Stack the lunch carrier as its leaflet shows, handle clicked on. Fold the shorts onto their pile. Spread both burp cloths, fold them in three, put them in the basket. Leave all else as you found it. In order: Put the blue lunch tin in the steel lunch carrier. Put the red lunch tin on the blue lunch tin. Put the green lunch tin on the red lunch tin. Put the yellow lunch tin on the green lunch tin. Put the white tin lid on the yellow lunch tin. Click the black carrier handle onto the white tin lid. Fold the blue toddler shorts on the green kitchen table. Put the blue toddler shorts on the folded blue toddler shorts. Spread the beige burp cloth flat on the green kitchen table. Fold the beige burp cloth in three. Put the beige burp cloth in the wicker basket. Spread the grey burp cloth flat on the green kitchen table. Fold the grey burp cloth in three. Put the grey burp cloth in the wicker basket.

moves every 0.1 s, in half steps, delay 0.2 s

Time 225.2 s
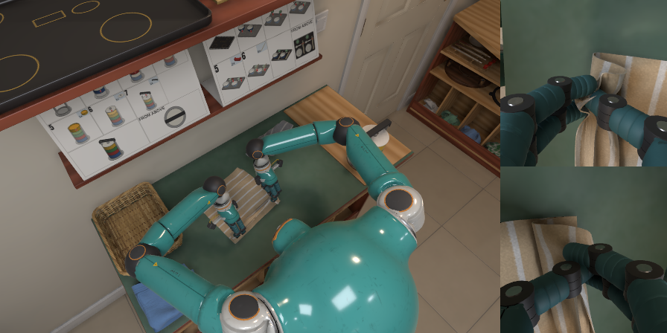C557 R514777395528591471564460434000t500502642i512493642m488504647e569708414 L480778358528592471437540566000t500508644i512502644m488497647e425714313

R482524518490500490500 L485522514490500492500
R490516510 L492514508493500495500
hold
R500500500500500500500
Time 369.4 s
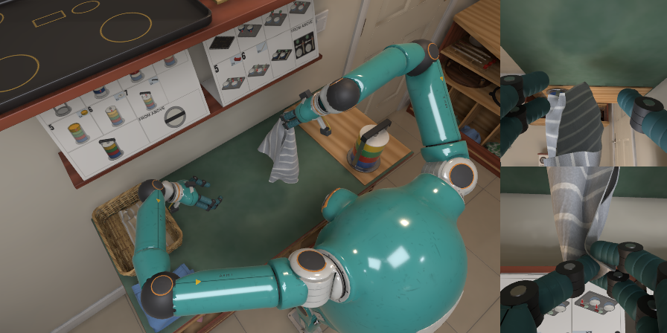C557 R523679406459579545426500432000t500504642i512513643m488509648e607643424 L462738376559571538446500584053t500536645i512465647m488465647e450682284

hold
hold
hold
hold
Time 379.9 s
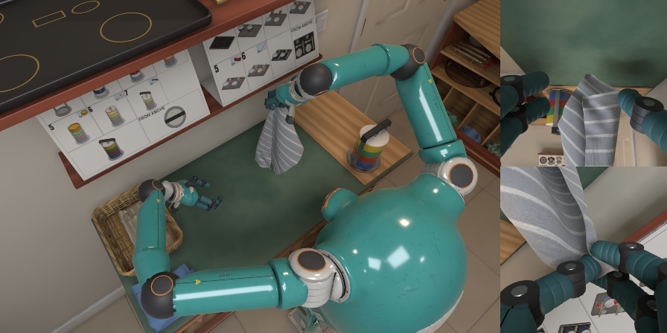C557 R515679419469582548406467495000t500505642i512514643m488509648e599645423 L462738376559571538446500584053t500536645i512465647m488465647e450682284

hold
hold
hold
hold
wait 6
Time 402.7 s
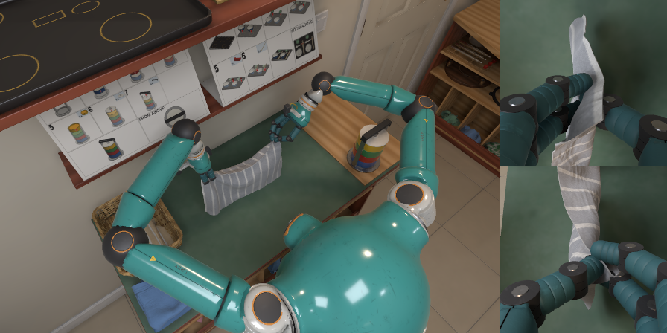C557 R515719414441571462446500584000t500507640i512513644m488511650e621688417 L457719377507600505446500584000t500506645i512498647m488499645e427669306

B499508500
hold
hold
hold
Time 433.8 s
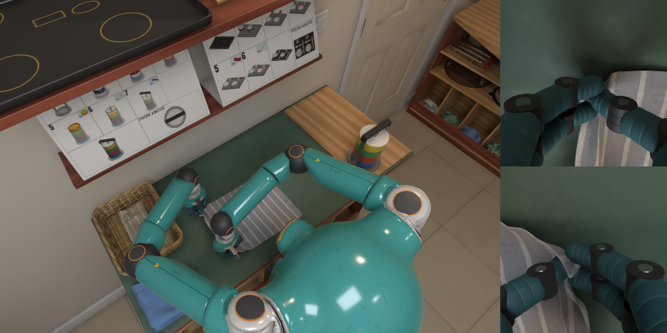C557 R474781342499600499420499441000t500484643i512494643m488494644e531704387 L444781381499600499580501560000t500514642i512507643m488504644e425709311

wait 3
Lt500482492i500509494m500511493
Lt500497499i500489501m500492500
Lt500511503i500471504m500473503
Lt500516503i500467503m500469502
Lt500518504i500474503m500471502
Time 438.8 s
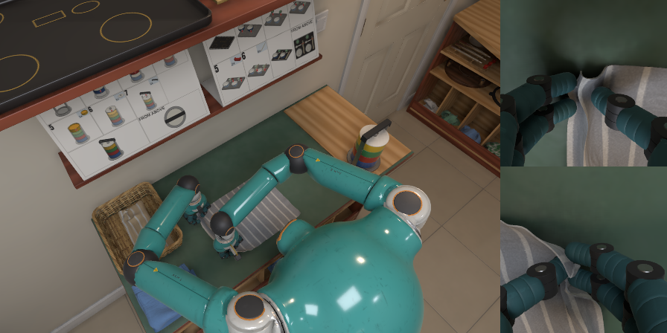C557 R474781342499600499420499441000t500484643i512494643m488494644e531705387 L444787377500600500578500562008t500514646i512488646m488489647e424712307

Lt500494499i500504500m500506499
Lt500494499i500505500m500506499
Lt500499499i500505500m500501499
Lt500499499i500506500
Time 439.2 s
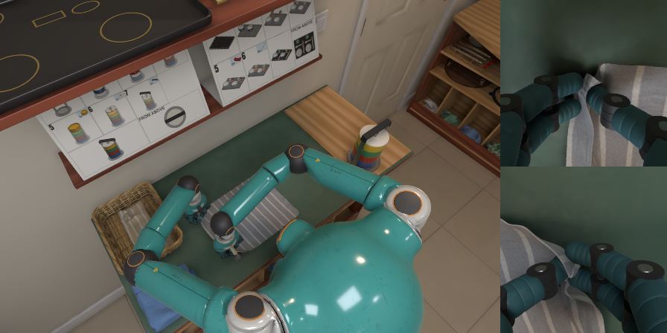C557 R474781342499600499420499441000t500484643i512494643m488494644e531705387 L444787377499600500578501562002t500511646i512492647m488491647e424712307

Li500506499m500501499
Li500502499
Lt500487494i500510495m500510496
Lt500476487i500518490m500518491
Lt500469481i500524486m500525487
hold
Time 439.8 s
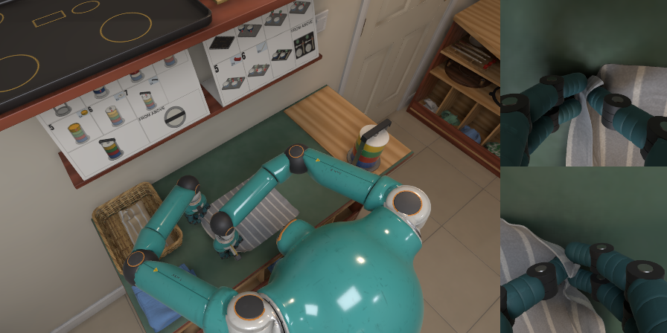C557 R474781342499600499420499440000t500484643i512494643m488494644e531705387 L444787377499600500578501562000t500510645i512495647m488492647e424712307

Lm500522488
hold
hold
hold
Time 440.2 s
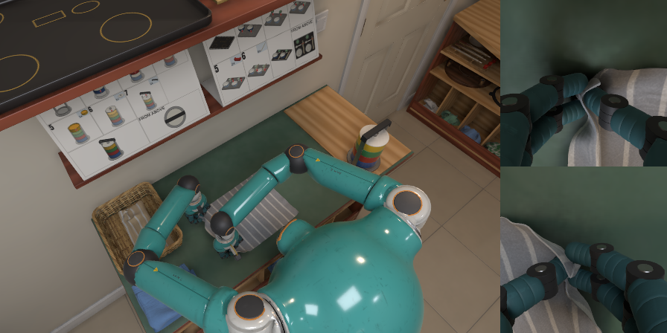C557 R474781342499600499420499441000t500484643i512494643m488494644e531705387 L444787377499600500578501562000t500509644i512495647m488495645e424712307

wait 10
R505498503 L505500503
R510496506 L512494508500500498500
R515494511502500498500 L520484516502500498500
R520492516 L528478523
R524490517502500498500 L533474528502502498500m500520489
R526490517502500498500 L535472529502502498500t500473483e514486528
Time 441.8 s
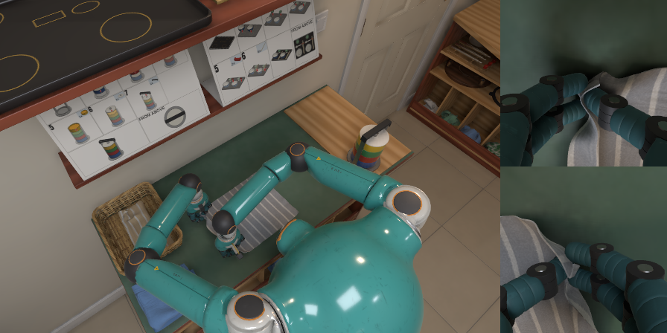C557 R476780344500600500420500440000t500484643i512494643m488494644e533703390 L447785380500600500578500562000t500508644i512495647m488496645e426711310

R529490518503500497500 L535472529503502497500e514484528
R529490520503500495500 L535472529
R529482518 L534470525501500496500
R529472520502500498500 L531466522
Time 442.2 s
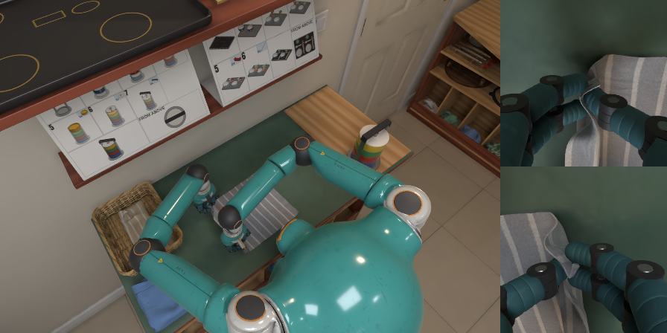C557 R482777348502600502420503441000t500484643i512494643m488494644e537701394 L454778386502600502579497561000t500508644i512495647m488496645e429709316

R531466520502500498500 L529468518502500498500
R531466518502500498500 L531468520502500498500
R529468518502500498500 L531466520502500498500
R529468520501500496500 L531466518502500498500
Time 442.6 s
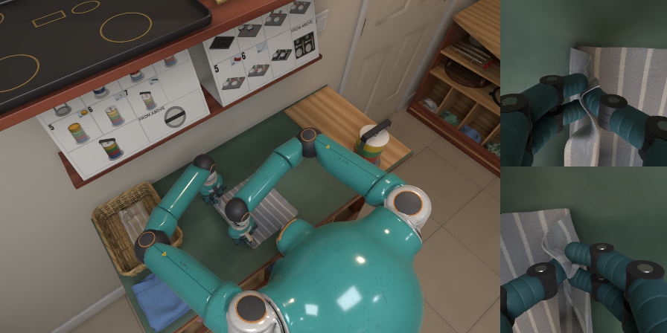C557 R489771352504600503420505441000t500484643i512494643m488494644e542696399 L461771391504600503579495561000t500508644i512495647m488496645e432706321

R531466520501500496500 L531468518502500498500
R531466518 L531468518502500498500
R531468518502500498500 L531466520502500498500
R529468520503500497500 L529466520502500498500
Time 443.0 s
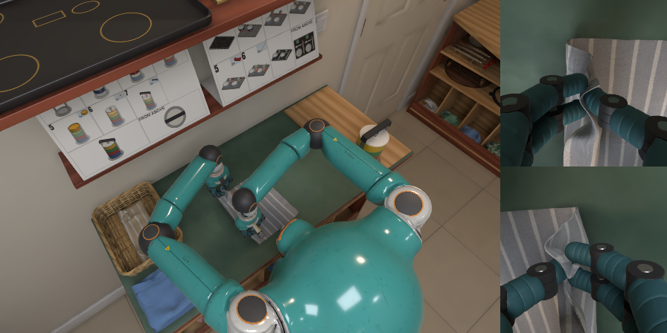C557 R495764356506600504420507441000t500484643i512494643m488494644e547692404 L468764395506600504579493561000t500508644i512495647m488496645e435703325

R529468520 L531468520503500497500
R529468520501500496500e526470515 L531468518
R531466520 L531468518502500498500
R531466518502500498500 L529466518
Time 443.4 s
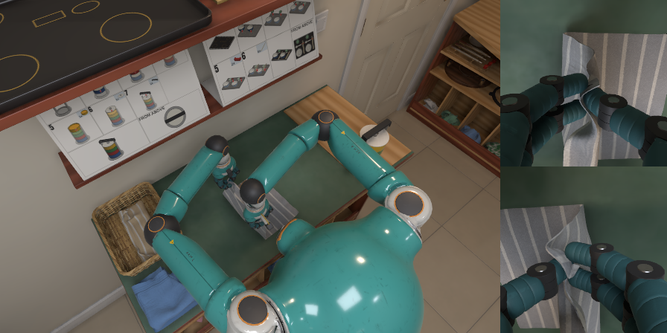C557 R502757361507600505420509441000t500484643i512494643m488494644e553686407 L475757399507600506579491561000t500508644i512495647m488496645e438700330

R531468518503500497500 L529466520502500498500e520476518
R529468518 L531466520
R529468520501500496500 L531468518502500498500
R529468520 L531470518501500496500
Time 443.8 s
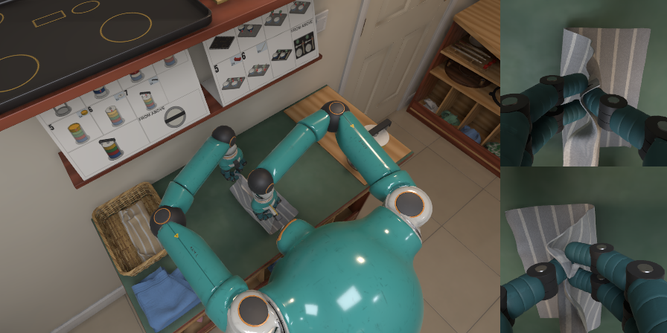C557 R509749365509599507420511441000t500484643i512494643m488494644e560680410 L481749404509599507578489561000t500508644i512495647m488496645e443696334

R526470517502500498500 L526470517
R521476514 L521476514502500498500
R517482511502500498500 L514482509
R510488506 L510488506
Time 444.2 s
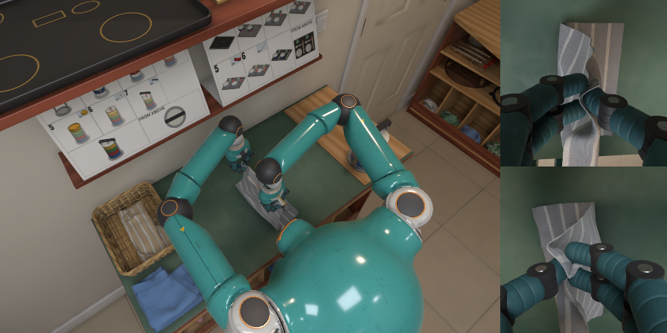C557 R515743369511599508420513441000t500484643i512494643m488494644e566676412 L488743407510599508578487561000t500508644i512495647m488496645e447693338

R505494503 L505494505
hold
L500500500
hold
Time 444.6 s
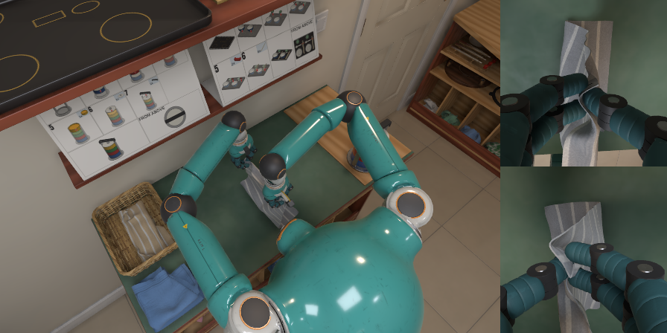C557 R517740370511599508420514441000t500484643i512494643m488494644e567675412 L489740409511599508578486561000t500508644i512495647m488496645e449692339

hold
hold
hold
hold
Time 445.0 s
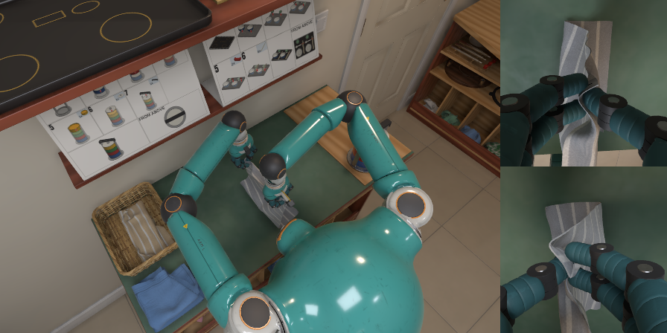C557 R517740370512599508420514441000t500484643i512494643m488494644e567675412 L489740409511599508578486561000t500508644i512495647m488496645e449692339

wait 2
R498502498500498500500 L494504499
R494502499 L489508496
R492502502500498500500 L487512495500498500500
R494502501500496500500 L487510497
R494504499 L487510497500498500500
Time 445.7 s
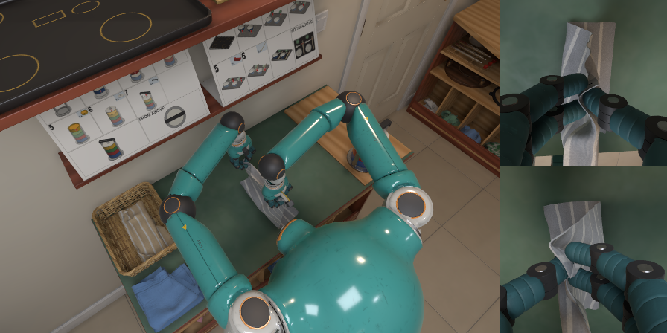C557 R516741370511599508421514440000t500484643i512494643m488494644e566676412 L487742408511599508578486561000t500508644i512495647m488496645e447693338

R494502499500498500500 L487510497
R494502501500498500500 L487510497500498500500
R492502502500496500500 L487510497
R494502499 L487510497500498500500
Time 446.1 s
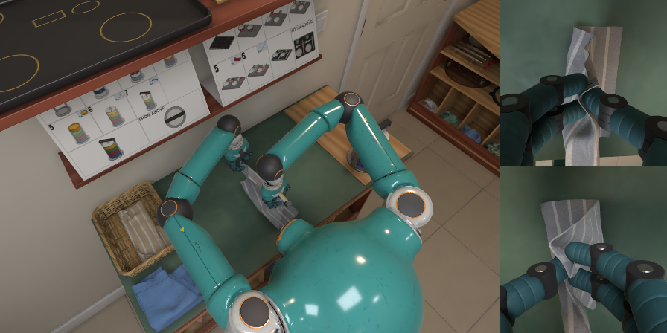C557 R514741370511599509423514438000t500484643i512494643m488494644e565676412 L485744407511599508577486562000t500508644i512495647m488496645e445694336

R494502499500498500500 L487510497
hold
L498502498
hold
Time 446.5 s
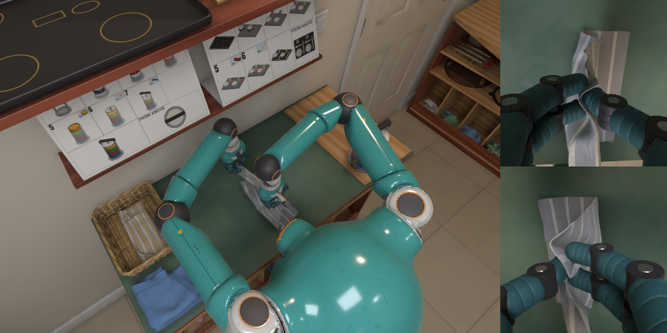C557 R513742370511599509424514437000t500484643i512494643m488494644e564677411 L482746407511599509576486563000t500508644i512495647m488496645e444695335

hold
hold
hold
R508510507 L508508508
R515522513 L518518515502500500500
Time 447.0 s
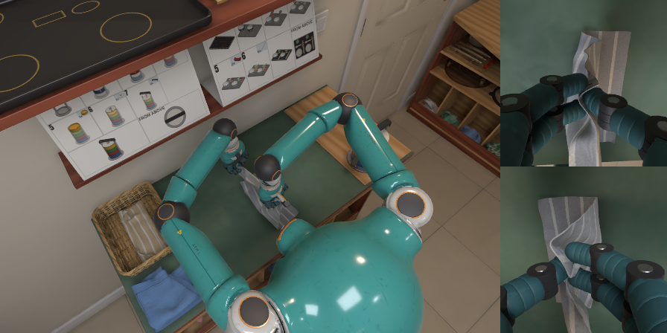C557 R513742370511599509424514437000t500484643i512494643m488494644e564677411 L482746407511599509576486563000t500508644i512495647m488496645e444696335

R520526516502500500500 L522522518502500498500
R518526517 L520522518
R518526515502500498500 L522522518502500500500
R518524517 L522522518502500500500
